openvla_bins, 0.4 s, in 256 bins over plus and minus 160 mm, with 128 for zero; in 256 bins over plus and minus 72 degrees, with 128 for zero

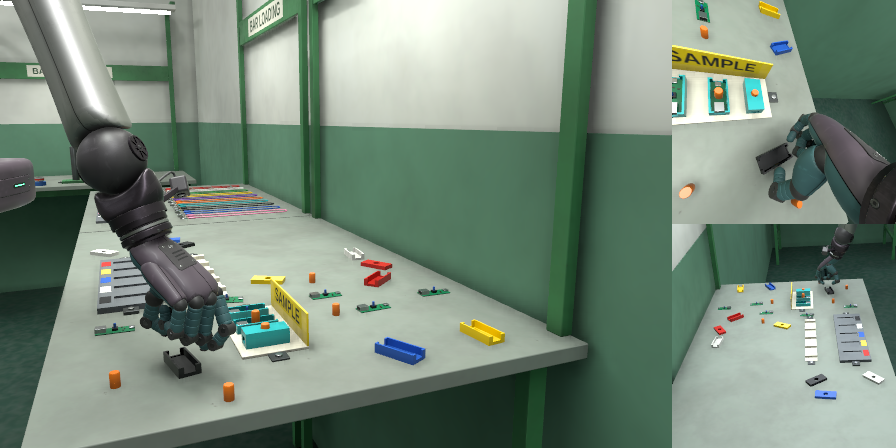R -188 149 680, -19 95 27, 93 26 -27, 27, tips 16 18 107, 16 76 108, 6 44 74, -10 40 66, -21 39 60. Base. Camera 302, -1 -98 -19

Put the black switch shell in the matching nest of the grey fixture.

128 124 126 121 165 142 71 128 128 128 128 128 128 128 128 128 128 128 128 128 128 128 128 128 128
